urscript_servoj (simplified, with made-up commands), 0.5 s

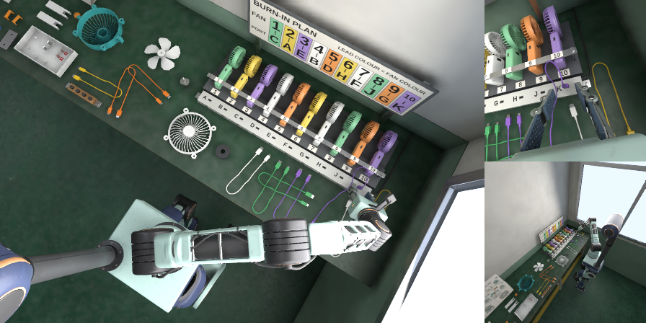R joints 53 55 -3 81 52 41 -95, 514 -446 75, 52 10 -85, 4 -100 -9, 49. Torso joints 374. Base. Camera 200 -174 1232, 16 12 -98, 52 -85 -1
servoj([0.9176, 0.9683, -0.0508, 1.4195, 0.9104, 0.7108, -1.6517])
rq_move(165)
set_torso([0.374])
set_base([0.000, 0.000, 0.0000])

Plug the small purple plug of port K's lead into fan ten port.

servoj([0.6262, 0.8935, -0.3929, 1.3776, 0.5339, 1.0417, -1.0840])
